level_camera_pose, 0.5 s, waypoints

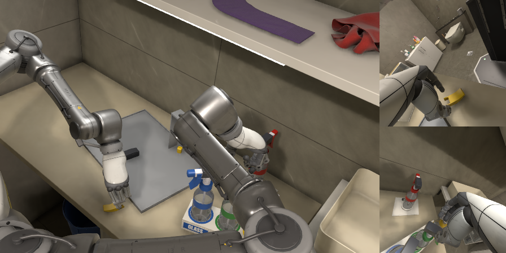R 207 703 723, 0 100 0, 98 0 18, 34, tips 15 26 134, 26 76 136, 6 76 136, -11 43 71. L -122 931 782, 15 99 3, -28 1 96, 22, tips 14 -24 134, 17 -77 136, 7 -47 80, -11 -43 71. Base. Camera 976, 6 63 78, 99 -10 0
R552676431500600500598500518034t500500500i500500500m500500500r500500500 L469733446515599503472501596022t500500500i500500500m500500500r500500500 B500500500

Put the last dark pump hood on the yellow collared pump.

L470739445515599503472501596022t500500499m500500501
